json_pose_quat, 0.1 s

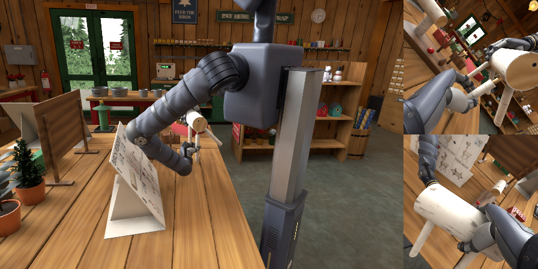R 478 -114 201, -26 -15 -95, 41 88 -25, 68, tips 20 6 125, 20 95 126, 3 83 125, -12 84 122, -27 105 102. L 401 -53 93, 0 -100 1, -100 0 0, 17, tips 15 -31 125, 23 -63 126, 7 -62 126, -10 -42 56, -22 -42 51. Base. Camera -374 806 562, 62 -72 -33, -75 -66 2
{"right": {"position": [0.478, -0.114, 0.201], "rotation": [0.113, -0.228, -0.962, 0.103], "gripper": 0.068, "thumb": [0.020, 0.006, 0.125], "index": [0.020, 0.095, 0.126], "middle": [0.003, 0.083, 0.125], "ring": [-0.012, 0.084, 0.122], "little": [-0.027, 0.105, 0.102]}, "left": {"position": [0.401, -0.053, 0.093], "rotation": [0.503, 0.496, -0.497, 0.503], "gripper": 0.017, "thumb": [0.015, -0.031, 0.125], "index": [0.023, -0.063, 0.126], "middle": [0.007, -0.062, 0.126], "ring": [-0.010, -0.042, 0.056], "little": [-0.022, -0.042, 0.051]}, "base": [0.000, 0.000, 0.000]}

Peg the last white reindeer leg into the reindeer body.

{"right": {"position": [0.477, -0.114, 0.196], "rotation": [0.114, -0.230, -0.961, 0.099], "gripper": 0.053, "thumb": [0.019, 0.044, 0.121], "index": [0.021, 0.074, 0.128], "middle": [0.004, 0.070, 0.122], "ring": [-0.012, 0.087, 0.122], "little": [-0.027, 0.102, 0.104]}, "left": {"position": [0.400, -0.053, 0.088], "rotation": [0.502, 0.495, -0.499, 0.504], "gripper": 0.002, "thumb": [0.016, -0.041, 0.122], "index": [0.023, -0.059, 0.125], "middle": [0.006, -0.057, 0.124]}}
